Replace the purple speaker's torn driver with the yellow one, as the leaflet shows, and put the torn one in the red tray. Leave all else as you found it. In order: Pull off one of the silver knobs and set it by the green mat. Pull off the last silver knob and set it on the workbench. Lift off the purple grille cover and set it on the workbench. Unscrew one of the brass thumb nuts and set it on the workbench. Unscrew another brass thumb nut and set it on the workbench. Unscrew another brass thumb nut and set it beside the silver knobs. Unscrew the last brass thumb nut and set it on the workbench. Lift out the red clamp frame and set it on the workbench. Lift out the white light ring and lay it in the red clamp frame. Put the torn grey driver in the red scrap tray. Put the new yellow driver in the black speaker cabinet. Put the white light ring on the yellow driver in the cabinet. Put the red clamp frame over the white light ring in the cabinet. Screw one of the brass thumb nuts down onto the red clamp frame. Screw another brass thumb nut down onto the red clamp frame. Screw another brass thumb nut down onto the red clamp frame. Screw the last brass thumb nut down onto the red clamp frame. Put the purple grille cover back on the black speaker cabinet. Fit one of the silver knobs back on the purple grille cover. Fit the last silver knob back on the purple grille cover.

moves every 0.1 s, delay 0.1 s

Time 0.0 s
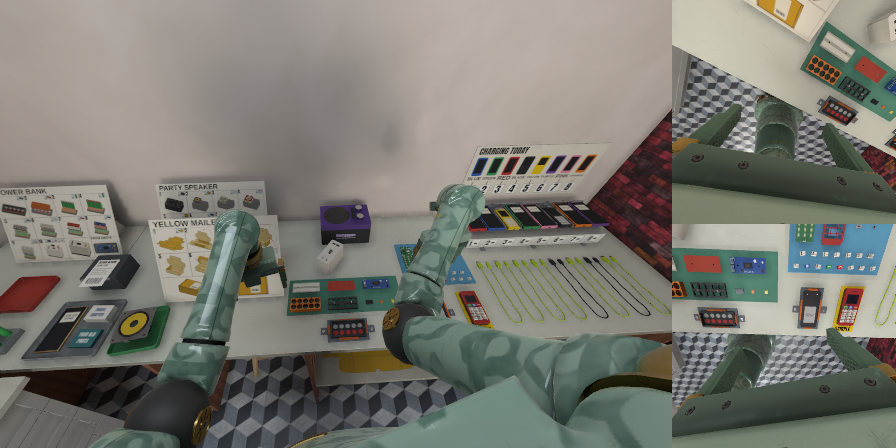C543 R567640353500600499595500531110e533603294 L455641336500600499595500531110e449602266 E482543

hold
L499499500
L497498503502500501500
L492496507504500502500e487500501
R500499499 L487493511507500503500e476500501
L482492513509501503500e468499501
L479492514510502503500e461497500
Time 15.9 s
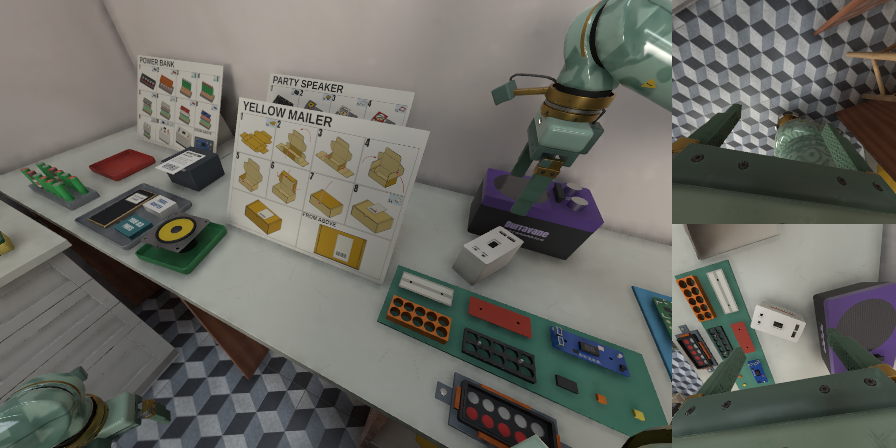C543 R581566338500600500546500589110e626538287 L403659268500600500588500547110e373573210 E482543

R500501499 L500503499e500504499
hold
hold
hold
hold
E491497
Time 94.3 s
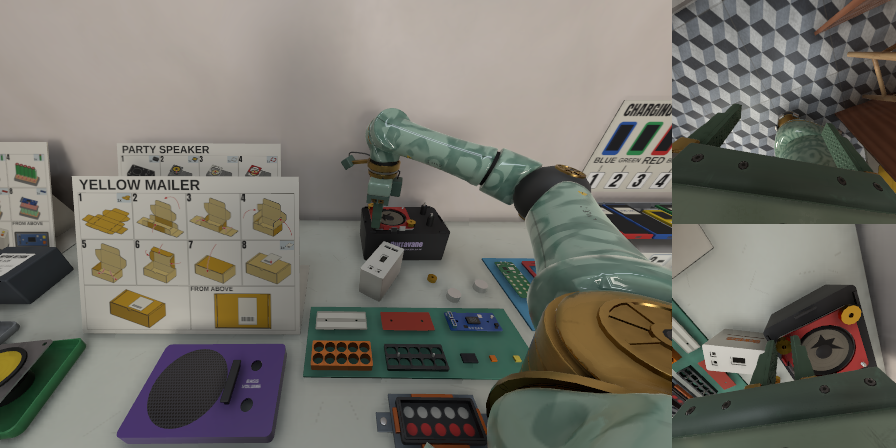C534 R527589379500600499505501600020e585547337 L397662220500600500559500581110e396577155 E456534

R501499500501488500510
R501499500501511500508
R501499500500527500500
R500500500500543500500
R500500500500554500500
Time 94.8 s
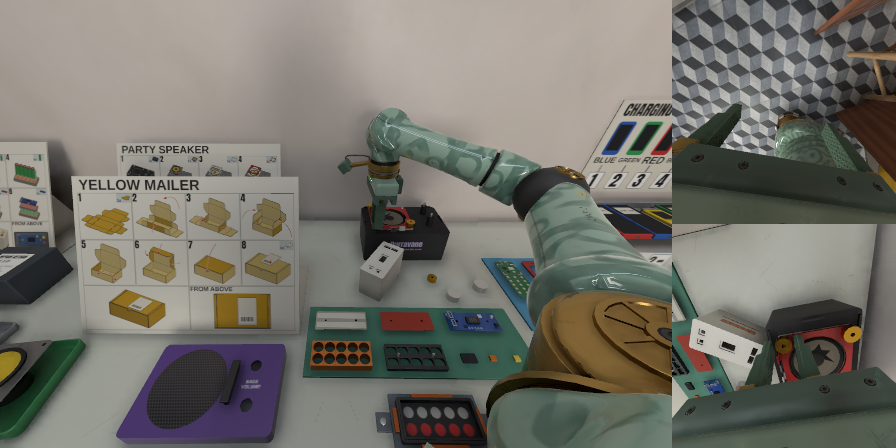C534 R527589380500600500509500600028e586547337 L397662220500600500559500581110e395577155 E456534

R500499500499560500500
R501499499499562501500
R500500499500561501500
R500500500500557500500
R500499500499537500500
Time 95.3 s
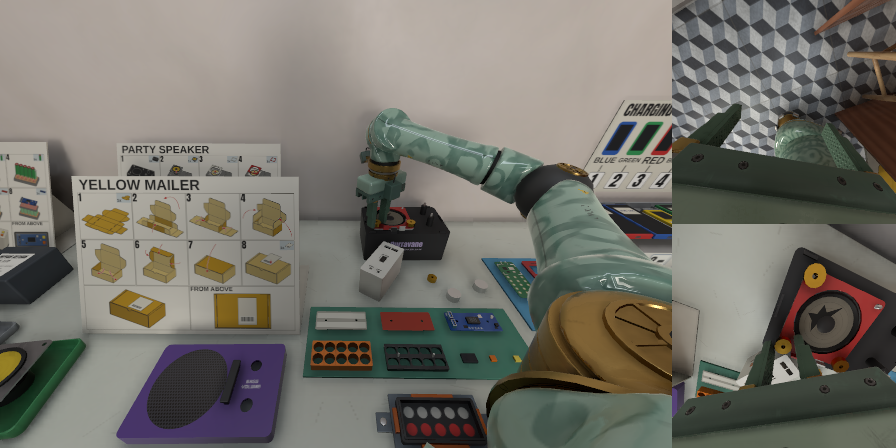C534 R527589380500600500592500539028e586546337 L397662220500600500559500581110e395577155 E456534

hold
R501500499500502500500
hold
hold
R500499500500487500488
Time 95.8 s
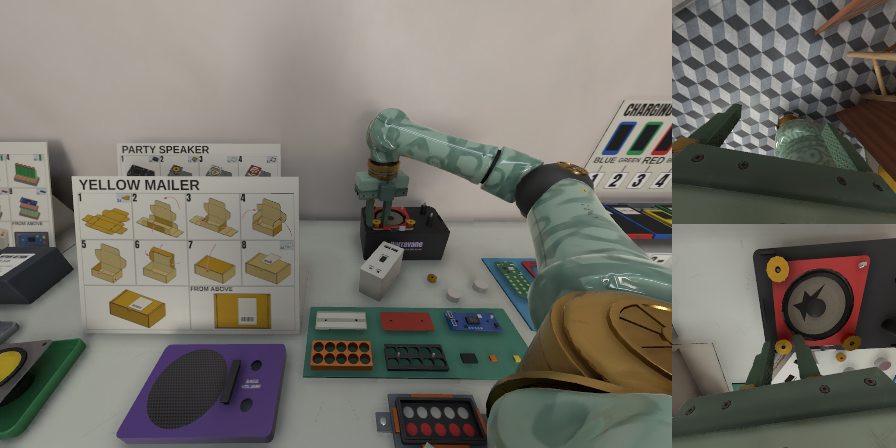C534 R527589380500600500598500517028e586546337 L397662220500600500559500581110e395577155 E456534

R500499500500472500500
R501499500501456500500
R501499500501446500500
R501499500501440500494
R501499500501438500500e500500500
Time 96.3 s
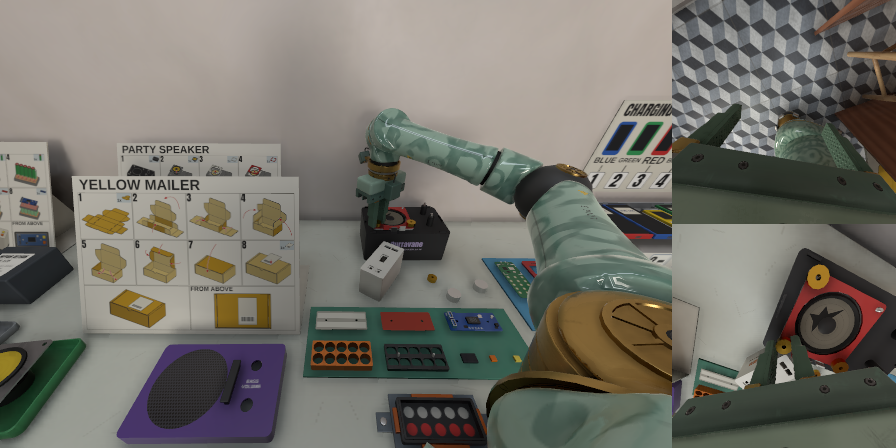C534 R527589379499600500557501582020e586547337 L397662220500600500559500581110e396577154 E456534

R501499500501438499500
R501499500501443499500
R501499500501464500500
R501499500501488500510
R501499500501510500508
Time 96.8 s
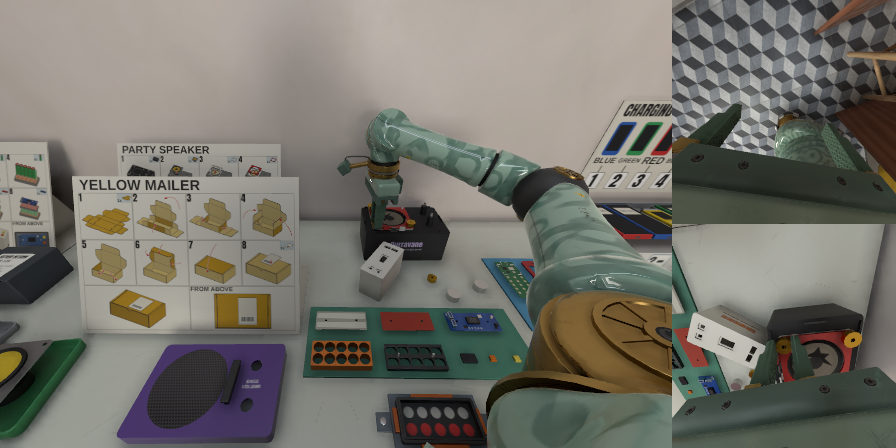C534 R527589379499600499483500599020e586548337 L397662220500600500559500581110e396577155 E456534

R500499500500527500500
R500500500500543500500
R500500500499555500500
R501500499499560501500
R500499499500561501500
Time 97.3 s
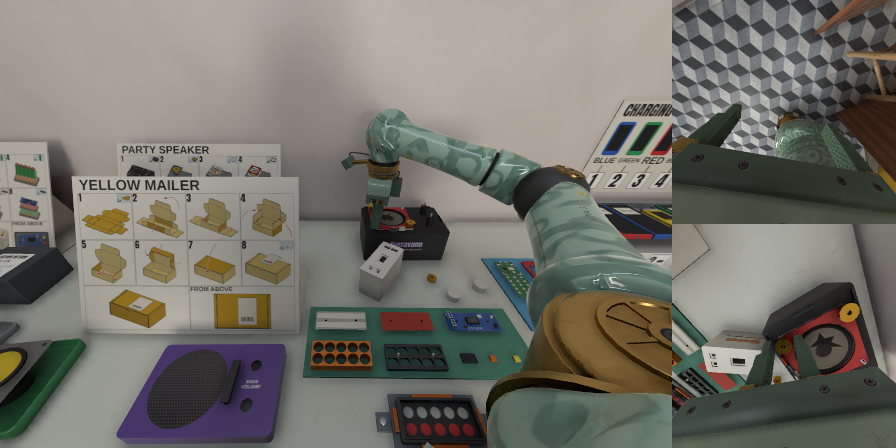C534 R527589380500600500549500587028e586547337 L397662220500600500559500581110e396577155 E456534

R500499500500561500500
R500499500499557500500
R500500500499537500500
R500500499500512500488
R500499499500490500500
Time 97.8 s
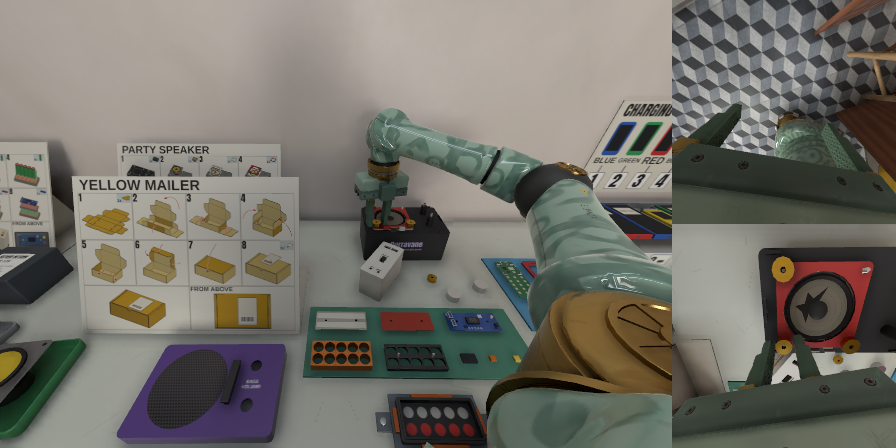C534 R527589380500600500598500518028e586546337 L397662220500600500559500581110e395577155 E456534

R501499500500473500500
R501499500500457500500
R501499500501446500494
R501499500501440500500
R501499500501439500500e502499499
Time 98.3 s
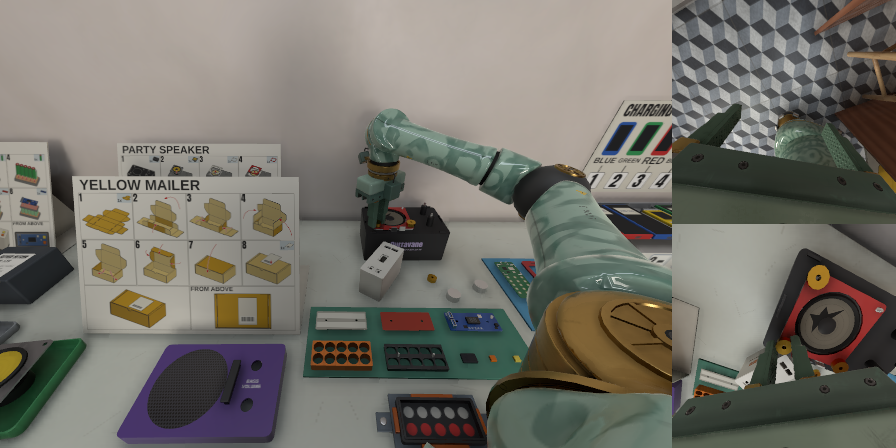C534 R527589380499600500565500576020e586547337 L397662220500600500559500581110e396577155 E456534

R501499500501439500500
R501499500501443500500
R501499500501463499500
R501499500501488499510
R501499501501511500508
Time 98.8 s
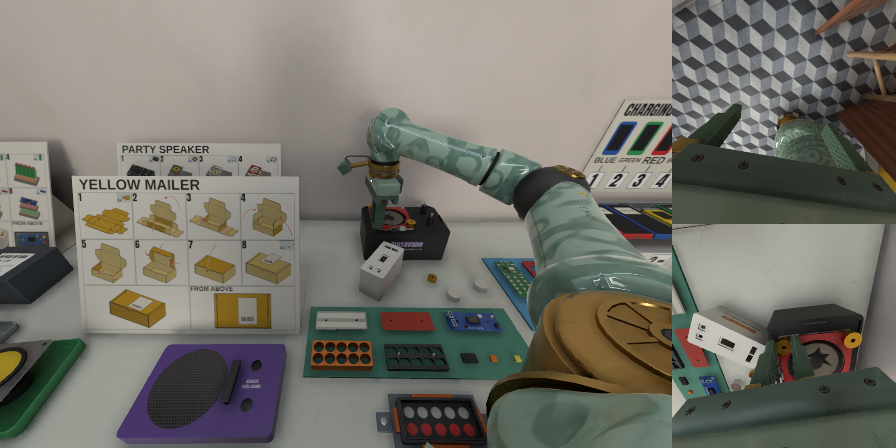C534 R527589379500600499483501599023e585547337 L397662220500600500559500581110e396576154 E456534

R501499500500526500500
R500499499500542500500
R500500499500555500500
R500500500499560501500
R500499500499561501500
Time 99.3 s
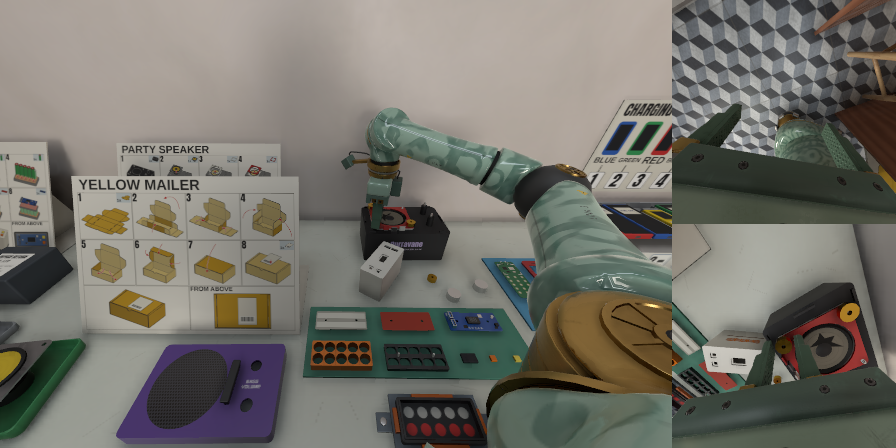C534 R528589380500600500549500587028e586546337 L397662220500600500559500581110e396577154 E456534

R500499500499561500500
R501500499499557500500
R500500499500536500500
R500499500500512500488
R500499500500489500500
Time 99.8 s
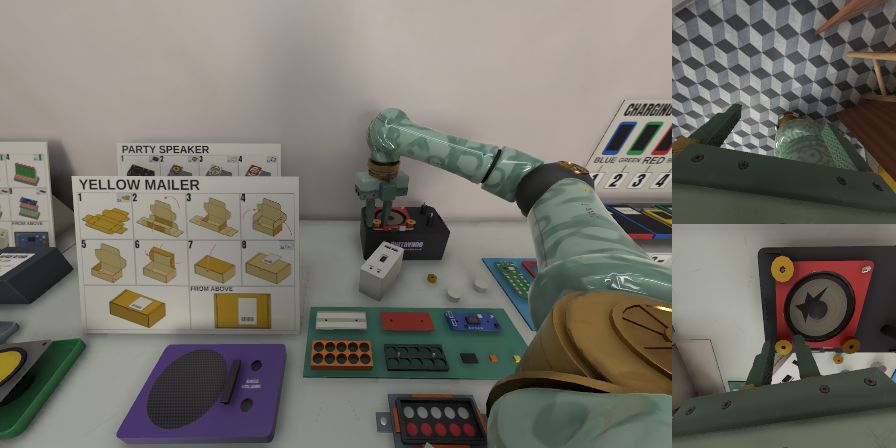C534 R527589380500600500598500518028e586545337 L397662220500600500559500581110e395577154 E456534

R501499500500473500500
R501499500501457500500
R501499500501446500494
R501499500501440500500
R501499500501439500500
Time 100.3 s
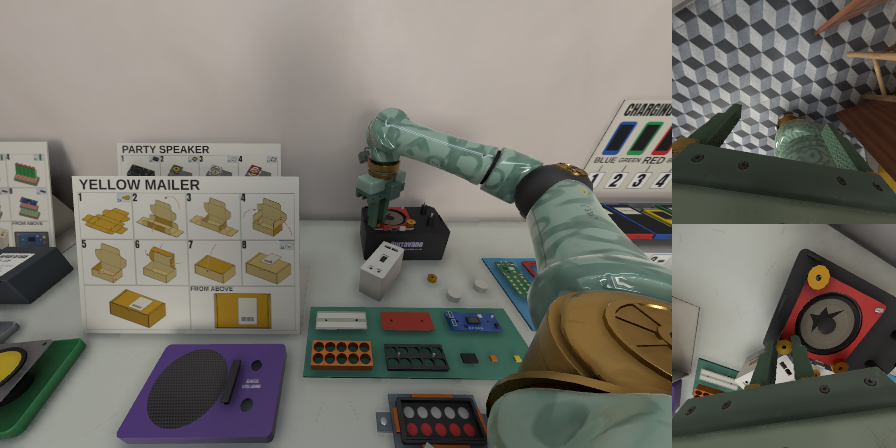C534 R527589379499600500565501576020e586547337 L397662220500600500559500581110e396576154 E456534

R501499500501439500500
R501499500501443499500
R501499500501463499500
R501499500501486500500
hold
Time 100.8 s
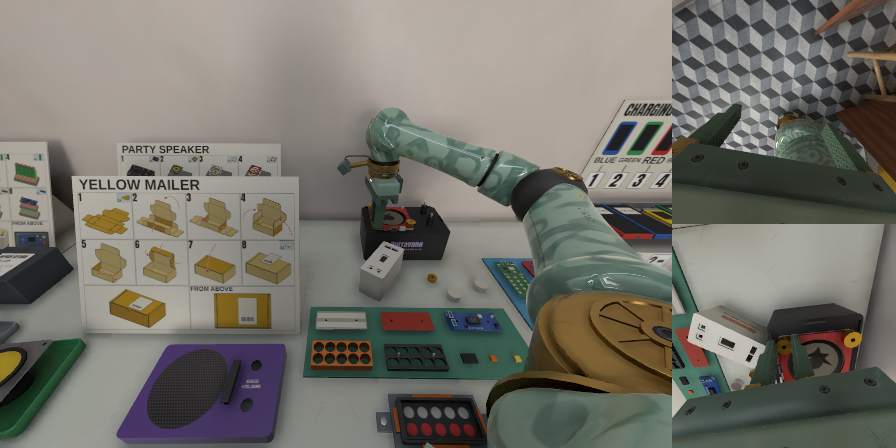C534 R527589379500600499483501598020e585548337 L397662220500600500559500581110e396576154 E456534

hold
R501499501501513500510
R501499501500528500508
R501499500500544500500
R500500499500554500500e502493499
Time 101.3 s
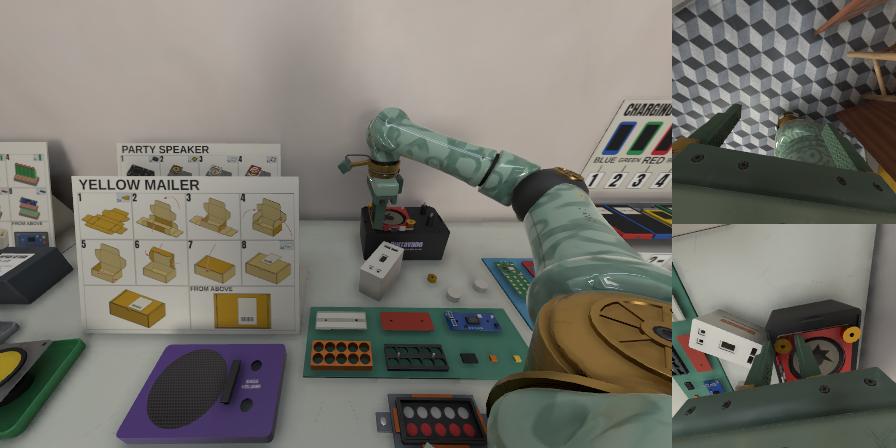C534 R527589380500600500509500600028e585548337 L397662220500600500559500581110e395577154 E456534

R500500499499560500500
R500499499499561501500
R500500499499561501500
R500499500500557500500
R500500500500537500500
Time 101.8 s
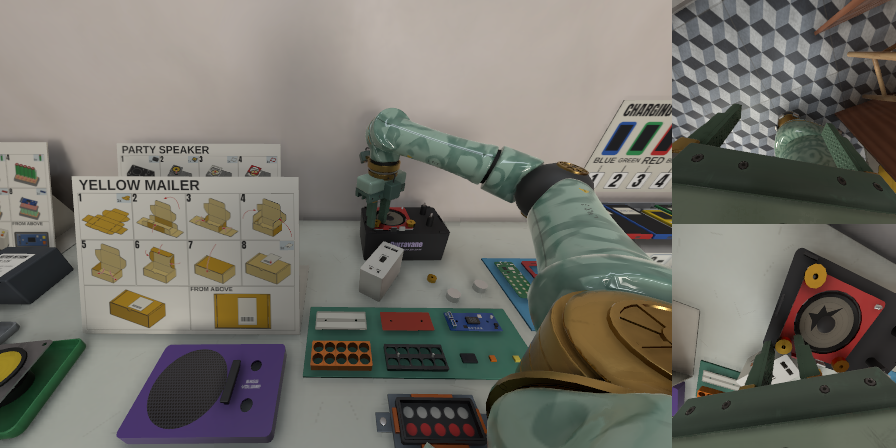C534 R527589380500600500592500539028e586545337 L397662220500600500559500581110e395577155 E456534

R500499500500512500488
R501500499500489500500
R501499499500473500500
R501499500500457500500
R501499500501445500494
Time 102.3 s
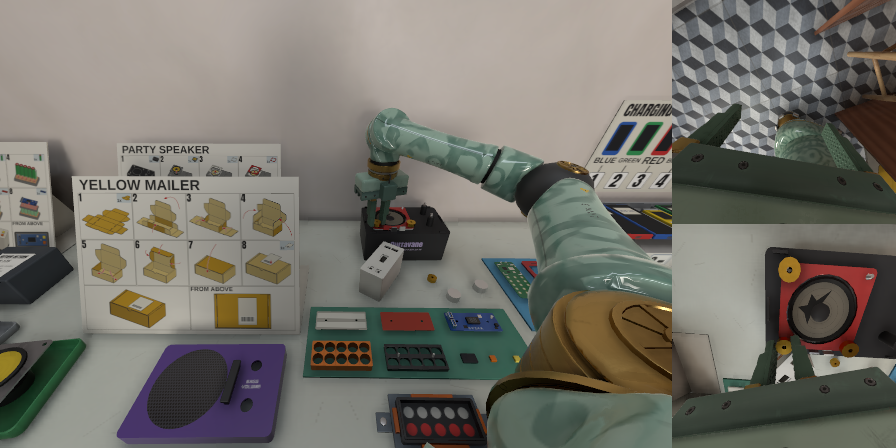C534 R527589380500600500591500542020e586546337 L397662220500600500559500581110e396577154 E456534

R501499500501440500500
R501499500501439499500
R501499500501439499500
R501499500501443500500
R501499500501463500500
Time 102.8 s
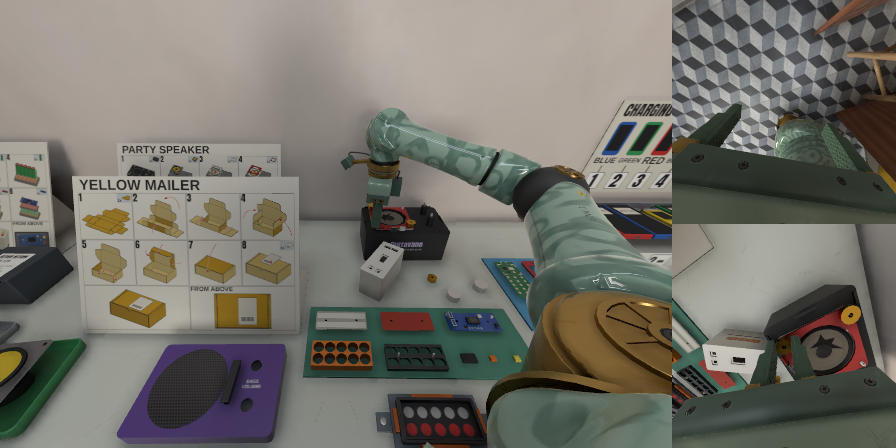C534 R527589379500600499504501600020e585548337 L397662220500600500559500581110e396577155 E456534

R501499500501488500510
R501499501501510500508
R501499500500527500500
R500500499500543500500
R500500499500555500500
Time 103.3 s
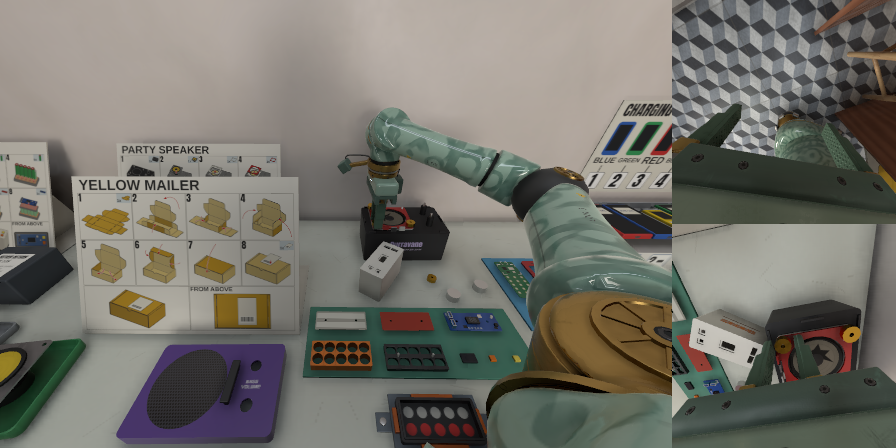C534 R527589380500600500509500600028e585548337 L397662220500600500559500581110e395577155 E456534

R500499500499560500500
R501499500499561500500
R500500500500561501500
R500500499500558501500
R500499499499537500500
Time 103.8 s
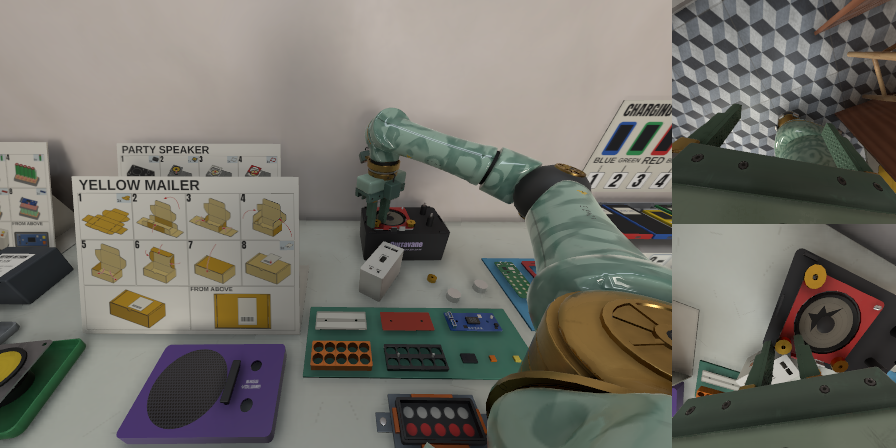C534 R527589380500600500592500539028e586546337 L397662220500600500559500581110e396577155 E456534

R500499500499512500488
R500500500500489500500
R500500499501473500500e502498499
R501500499501457500500
R501500499500445500500
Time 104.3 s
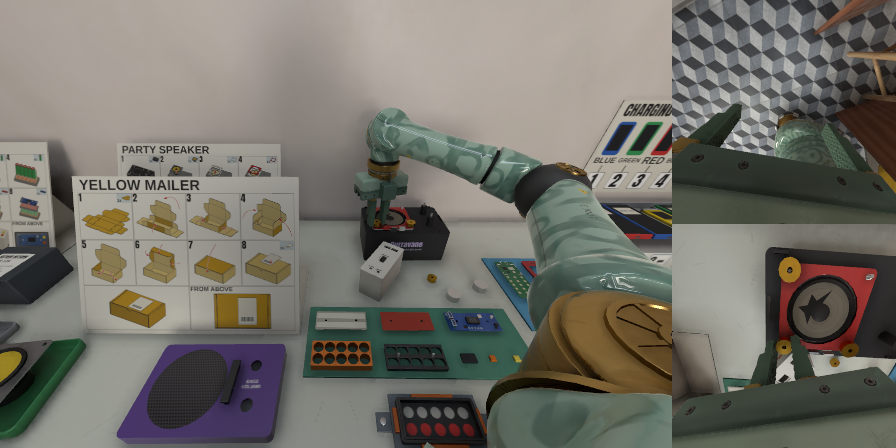C534 R527589380500600500591500542020e586546337 L397662220500600500559500581110e395577154 E456534

R501500500500439499494
R501500500501439499500
R501500500501439500500
R501500500501443500500
R501500500501464500500
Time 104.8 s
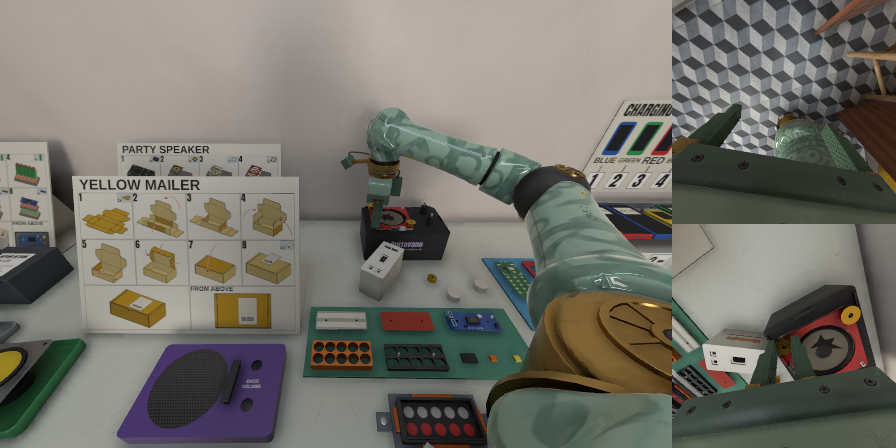C534 R527589379499600499504501600020e585547337 L397662220500600500559500581110e396577155 E456534

R501500500501487500500
hold
hold
R501495500501507500510
R501492500500516500508
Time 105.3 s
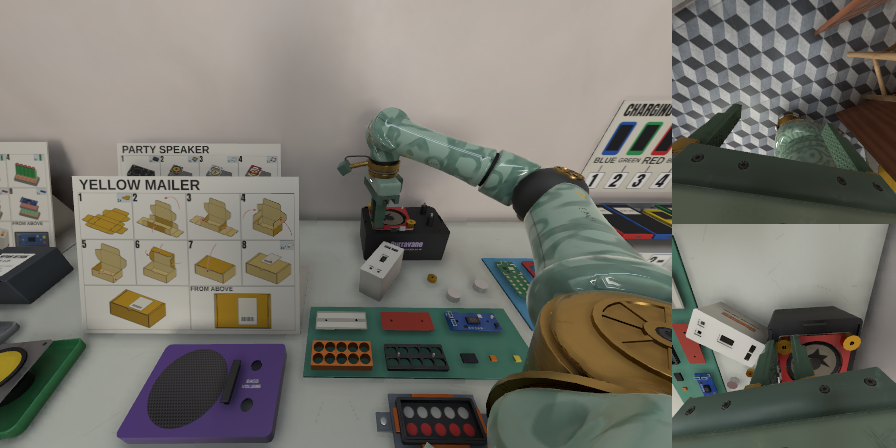C534 R527589379499600499483500599020e586548337 L397662220500600500559500581110e396577155 E456534

R501491500500535500500
R500496500500552500500
R500499500500560500500
R501500500499561500500
R501500499499561501500
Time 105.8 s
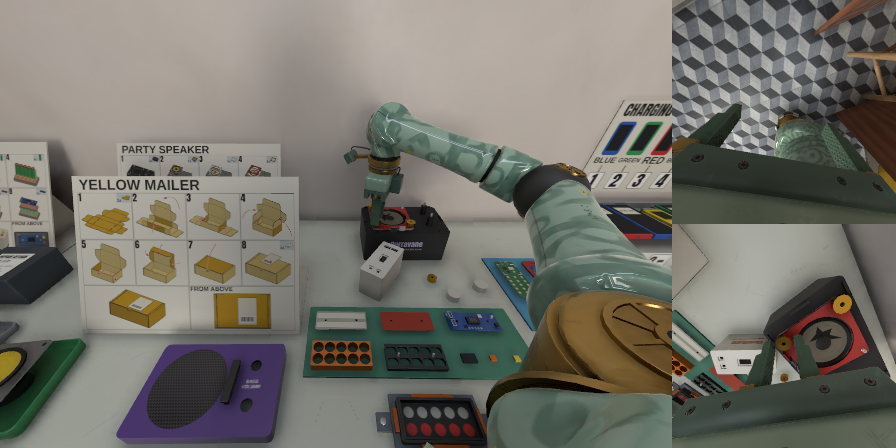C534 R527587380500600500559500581028e585546337 L397662220500600500559500581110e396577154 E456534

R500500499499561501500
R500499500499561500500
R500499500499561500500
R500500499500561500500
R500500499500558500500
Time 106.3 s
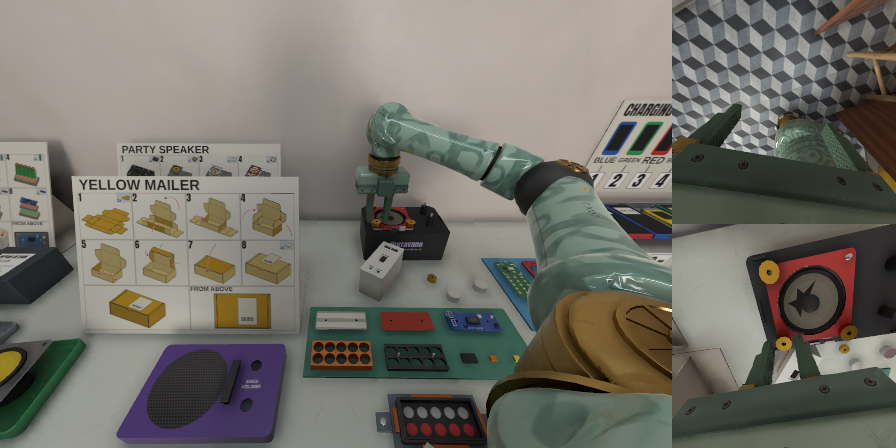C534 R527587380500600500599500483028e586545337 L397662220500600500559500581110e396577154 E456534

R500502500500537500500
R500503500500514501500
hold
R501500499500499500488
R500500499500496500500
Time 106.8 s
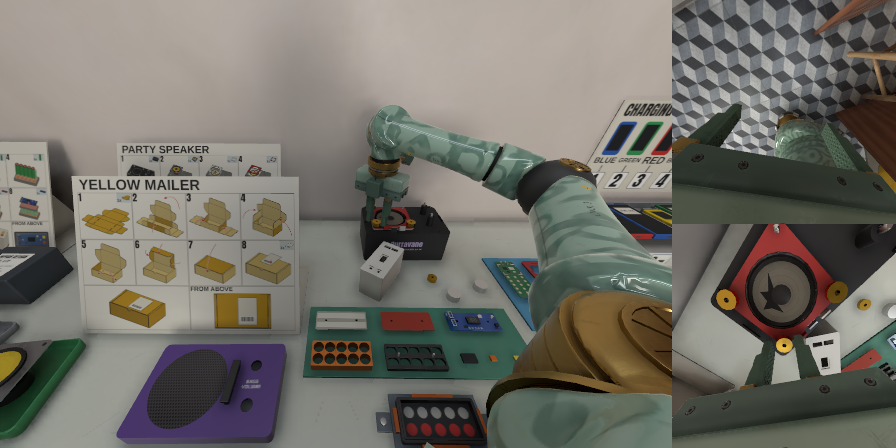C534 R527588380499600500582501443028e586544337 L397662220500600500559500581110e395577154 E456534

R500500500500489500500
R500500500500470500500e500498500
R500500500500452500500
R500500500501442500494
R500500500501440500500
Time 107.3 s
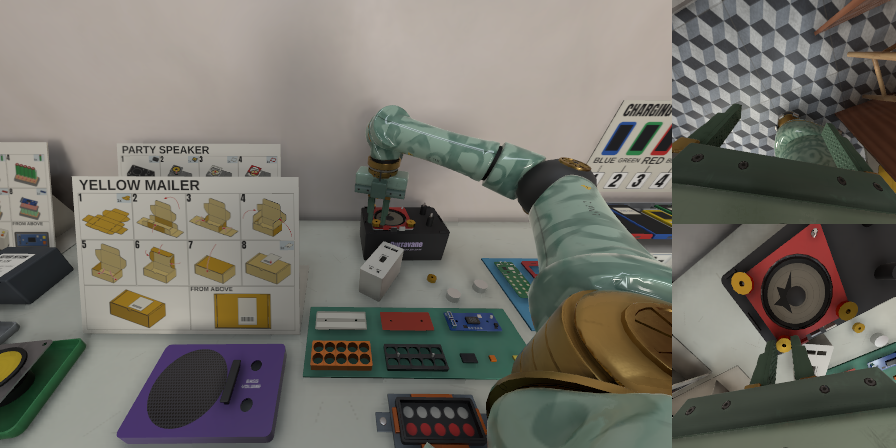C534 R527588380499600500600501490020e586545337 L397662220500600500559500581110e395577155 E456534

R500500500501440499500
R501500500501440499500
R501500500501440500500
R501500500501440500500
R501500500501440499500
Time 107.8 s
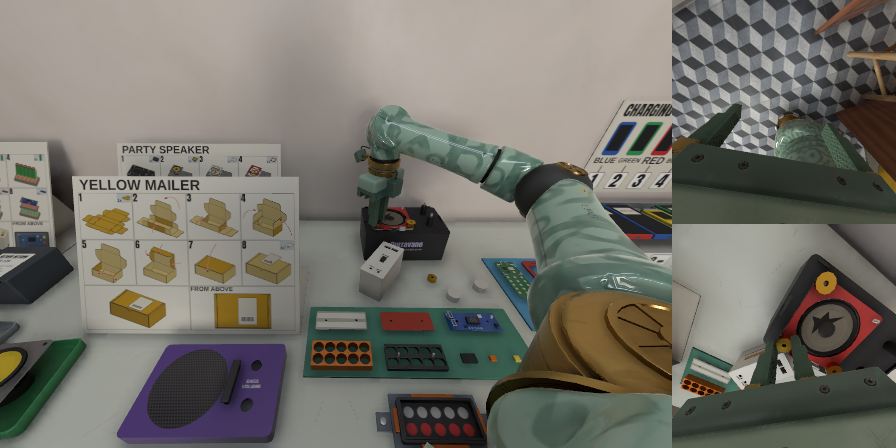C534 R527588380499600500554501584020e586546337 L397662220500600500559500581110e396577155 E456534

R501500500501441499500
R501500500501441500500
R501500500501440500500
R501500501502440500500
R501500501502440500500
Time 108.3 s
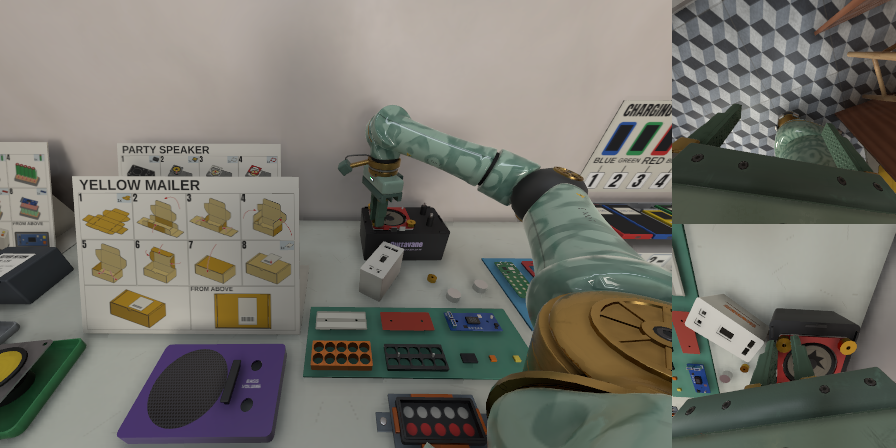C534 R527588379499600499451500587020e585548338 L397662220500600500559500581110e396577155 E456534

R501500501502441500500e499500501
R501500501501440499500
R501500501501440500500
R501500501501440500500
R501499501501441500500
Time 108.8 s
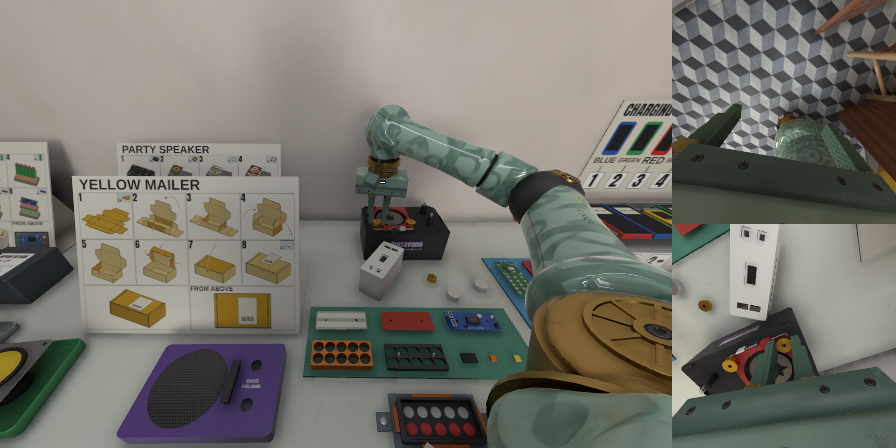C534 R527588379500600499400500497020e585550338 L397662220500600500559500581110e396577155 E456534

R500499501501440500500
R500499501502440500500
R500499501502441500500
R500499501501440500500
R500499501501444500500
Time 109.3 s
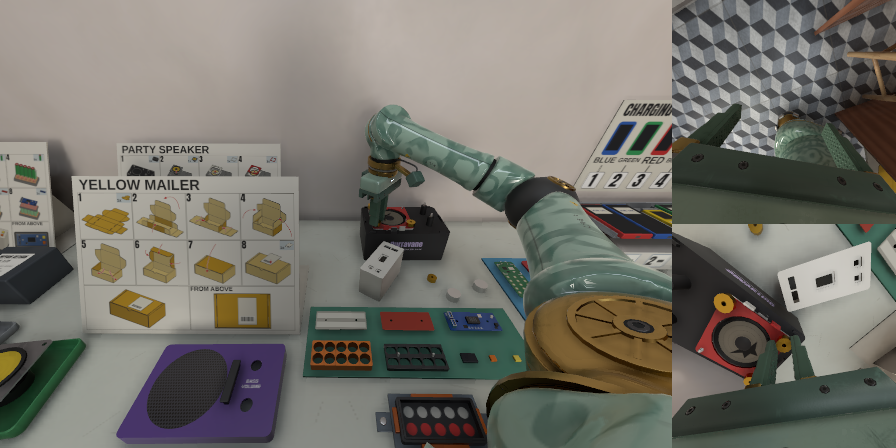C534 R527588379500600500456500410020e584553338 L397662220500600500559500581110e395576155 E456534

R500499501501465500500
R500500501501487500500
hold
hold
R500497501500508500510
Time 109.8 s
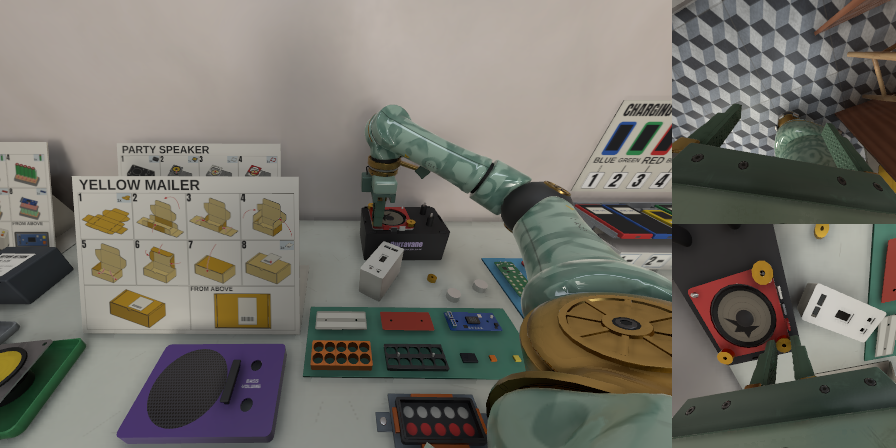C534 R527588379500600500498500400020e584554338 L397662220500600500559500581110e395577155 E456534

R500495500500518500508
R500496500500536501500
R500498499500552501500
R500499500500560500500
R500500500500562500500
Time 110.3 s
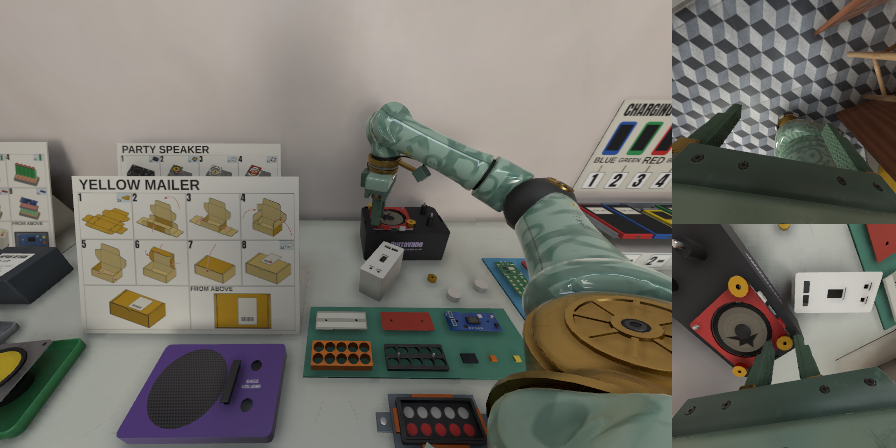C534 R527587380499600500442499418028e584551338 L397662220500600500559500581110e395577154 E456534

R500500500500562500500
R501499499499561500500
R500499499499561501500
R500499499500562501500
R500499500500561500500
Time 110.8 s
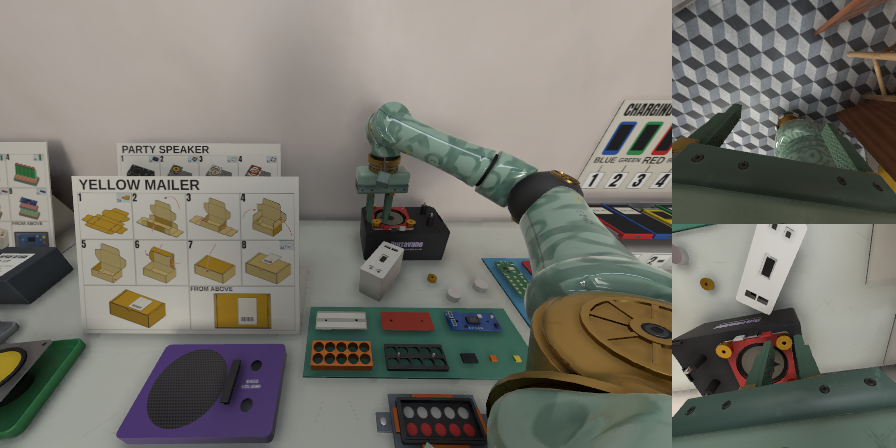C534 R527587380499600500401499516028e585549338 L397662220500600500559500581110e396576154 E456534

R500500500499561500500
R500500500499561501500
R501500499499562501500
R501499499499561500500
R500499500499561500500
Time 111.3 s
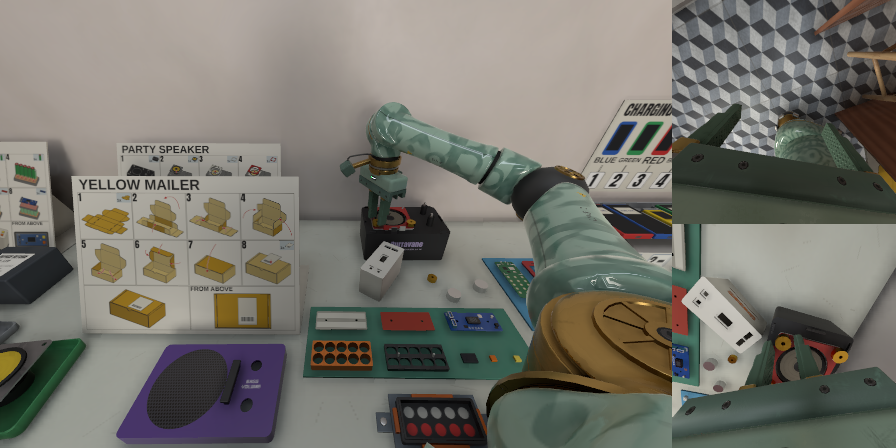C534 R528587379499600500472500596028e585547337 L397662220500600500559500581110e395577154 E456534

R499499500499561500500
R500500499499561500500
R501500499500562500500
R501500500500561500500
R500499500499561501500
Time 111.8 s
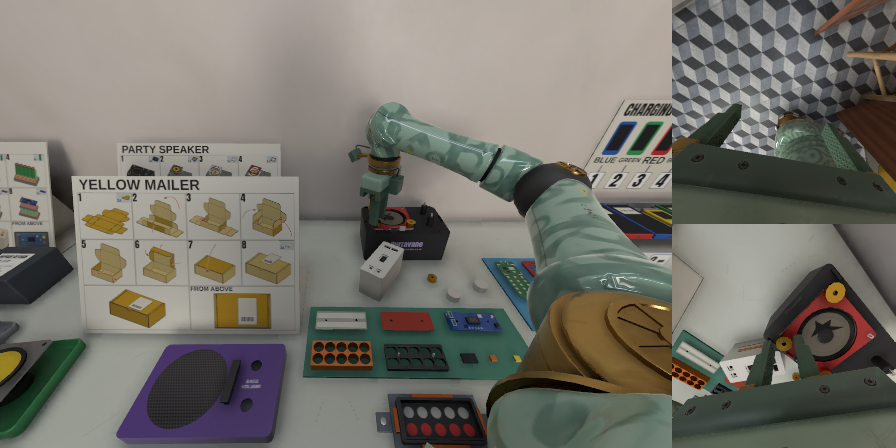C534 R528587380500600500581500559028e586545337 L397662220500600500559500581110e395577154 E456534

R500499499499562501500e502493499
R500499499499562500500
R500499500499561500500
R500500500499561500500
R500500500500557500500
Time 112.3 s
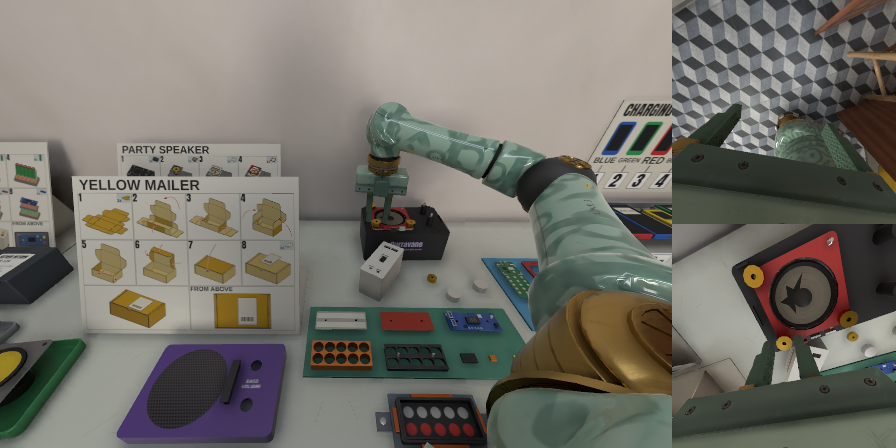C534 R527587380500600500593500464028e586543337 L397662220500600500559500581110e396577155 E456534

R500502499500537500500
R500503499500514501500
hold
R501501500
hold
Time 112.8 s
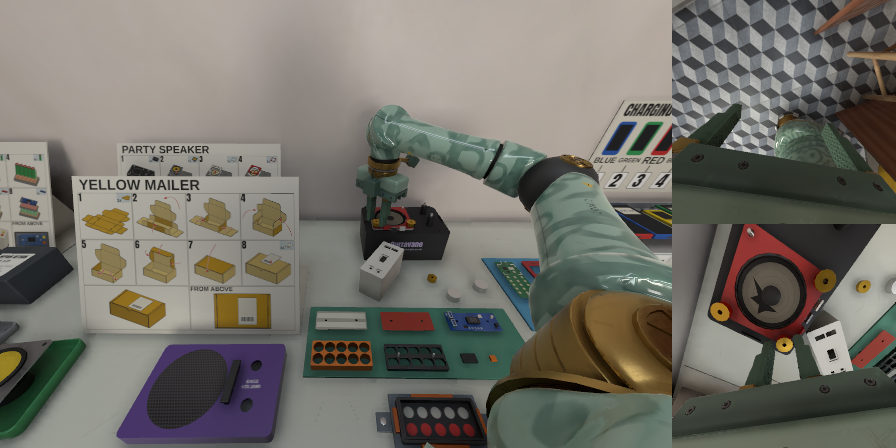C534 R527588380499600500569500427028e586543337 L397662220500600500559500581110e395577154 E456534

hold
R500499500500492500488
R500499499500482500500
R500499499501464500500
R500499499501448500500
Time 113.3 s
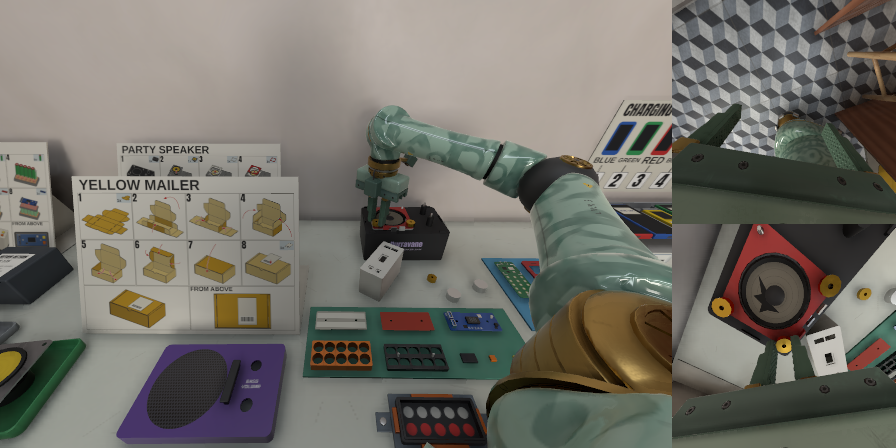C534 R527588380499600500581500441020e586544337 L397662220500600500559500581110e395577154 E456534

R500499499501441500494
R500499499501439499500
R500499499501438499500
R500499499500439499500
R500499500500439500500
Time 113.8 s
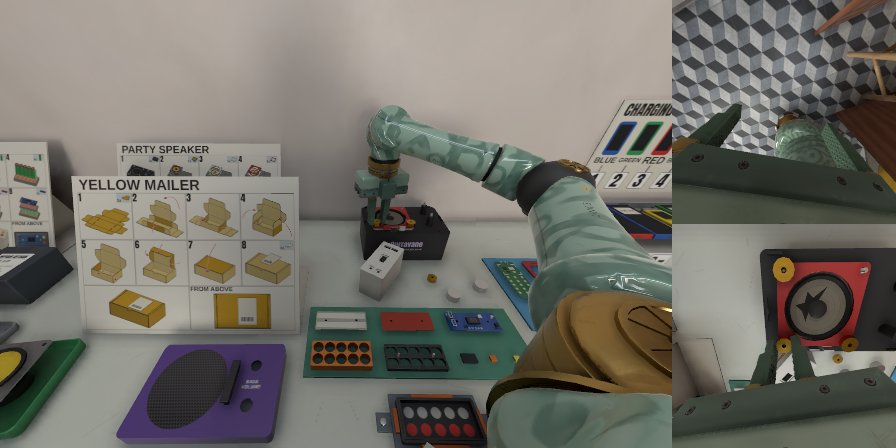C534 R527588379500600500590500544020e586545337 L397662220500600500559500581110e395577154 E456534

R501499500501439500500
R501499500501438500500
R501499500501439499500
R501499500501439499500e500500500
R501499500501439500500
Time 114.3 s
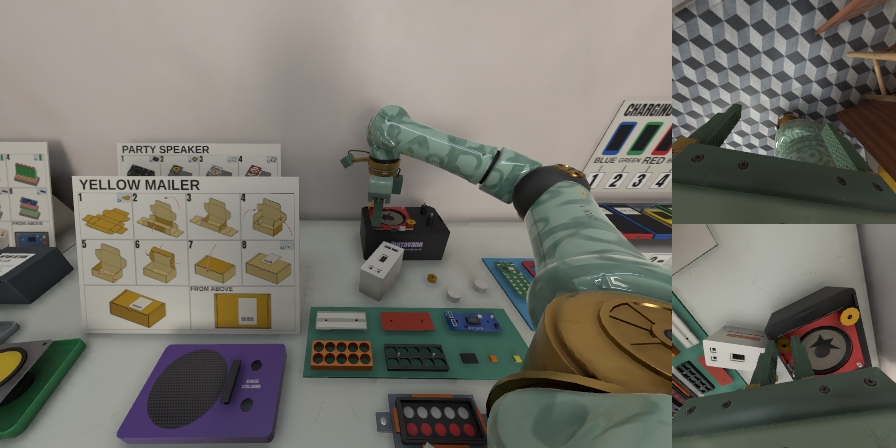C534 R527588379500600499501501600020e585547338 L397662220500600500559500581110e396577155 E456534

R501499500501438500500
R501499500502438500500
R501499500502439500500
R501499501501439500500
R501499501501439500500
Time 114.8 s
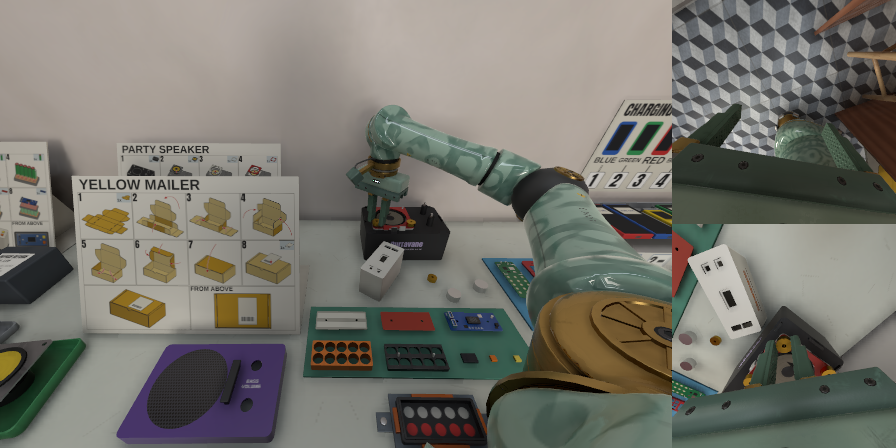C534 R527588379500600500410500544020e585548338 L397662220500600500559500581110e396576154 E456534

R501499501501439500500
R501499501501439500500
R500499501501439500500
R500499501502439500500
R500499501502439500500
